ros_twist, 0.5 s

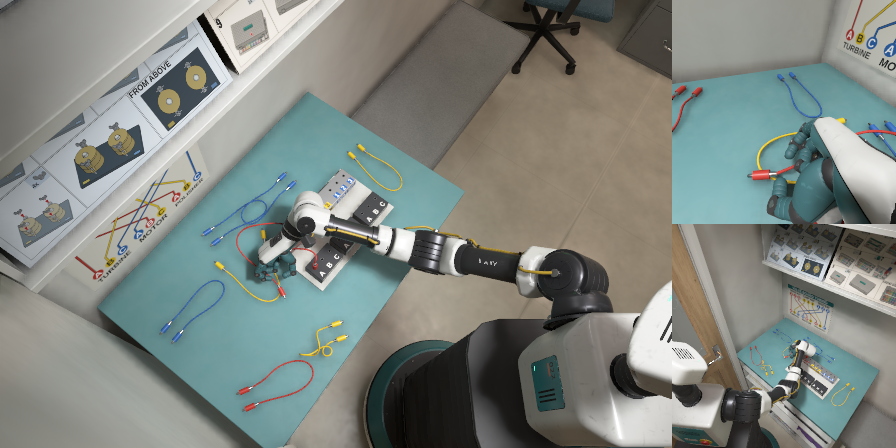R 587 -302 33, -11 52 -85, 98 21 0, 14, tips 17 27 107, 17 68 108, 6 44 74, -10 40 66, -21 39 59. Base. Camera 497 86 1272, -5 -41 -91, -100 0 5

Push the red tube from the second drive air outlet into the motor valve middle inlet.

twist: {linear: {x: -0.008, y: 0.036, z: -0.061}, angular: {x: -0.01, y: -0.01, z: 0.08}}
gripper: {position: 0.014}
thumb: {thumb_x: 0.000, thumb_y: 0.000, thumb_z: 0.000}
index: {index_x: 0.000, index_y: 0.000, index_z: 0.000}
middle: {middle_x: 0.000, middle_y: 0.000, middle_z: 0.000}
ring: {ring_x: 0.000, ring_y: 0.000, ring_z: 0.000}
little: {little_x: 0.000, little_y: 0.000, little_z: 0.000}
cmd_vel: {linear: {x: 0.000, y: 0.000}, angular: {z: 0.000}}
